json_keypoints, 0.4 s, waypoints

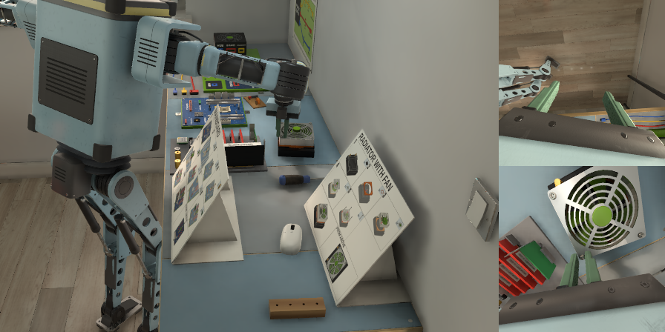R 408 -391 79, 0 1 -100, 40 -92 -1, 14. L 241 419 263, 0 1 -100, 91 41 1, 82. Base. Camera -1086 -1296 1021, 70 49 -53, 58 -81 2
{"right": {"points": [407.6, -392.2, 199.1, 401.4, -375.7, 79.3, 414.8, -406.4, 79.0]}, "left": {"points": [240.4, 417.6, 383.0, 287.5, 440.0, 263.5, 194.2, 398.4, 262.6]}, "base": [0.0, 0.0, 0.000]}

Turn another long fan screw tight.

{"right": {"points": [407.8, -392.5, 199.1, 412.8, -382.7, 79.2, 403.6, -400.4, 79.0]}, "left": {"points": [240.4, 417.6, 382.9, 287.5, 440.0, 263.4, 194.1, 398.4, 262.5]}}
